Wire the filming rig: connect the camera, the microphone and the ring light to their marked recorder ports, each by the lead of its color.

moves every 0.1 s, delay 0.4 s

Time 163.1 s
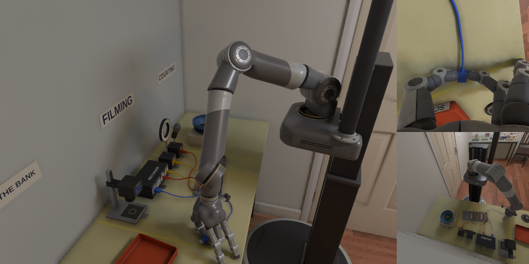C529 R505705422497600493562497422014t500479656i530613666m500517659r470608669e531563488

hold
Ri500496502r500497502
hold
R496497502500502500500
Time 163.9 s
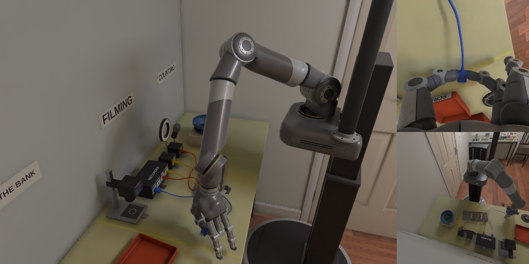C529 R505697423496600494562497422014t500479656i530599675m500517659r470596676e533557490

R476483514500517500500
R475482515500518500500
R475482515500518500500
R475483514500518500500
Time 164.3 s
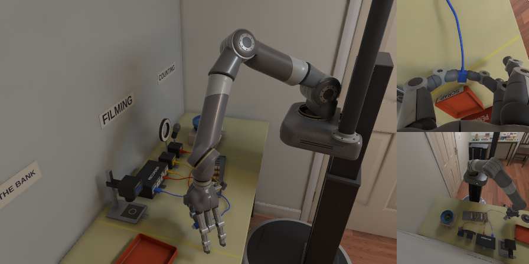C529 R498692427495600494547497412014t500479656i530596675m500517659r470595677e534554493

R475483514500518500500
R475482515500518501500
R475482515500518501500
R475483514500517500500
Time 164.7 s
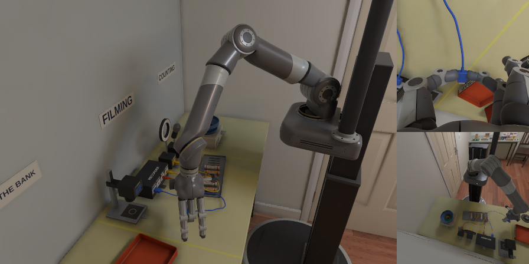C529 R487684433494600495521497402014t500479656i530595676m500517659r470595677e535551497

R475484513500517500500
R479486512500515501500
R484489510500511501500
R485496508500507500500
